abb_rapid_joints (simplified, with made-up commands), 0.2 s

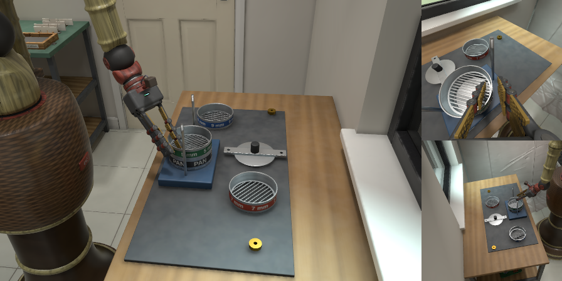R joints -23 -5 65 111 -112 39 -12, 464 10 113, 55 -40 -73, -59 -81 0, 30. Torso joints 289. Base. Camera 696 -813 709, -12 81 -57, 99 13 -3
MoveAbsJ [-23.2,-5.4,65.4,110.6,-111.7,38.9,-12.3], v10, fine, tool0;
g_MoveTo 30.0;
Set_torso [289.0];
Set_base [0.0,0.0,0.0];

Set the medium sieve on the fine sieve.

MoveAbsJ [-22.9,-8.1,60.1,115.2,-107.9,37.3,-17.4], v200, fine, tool0;
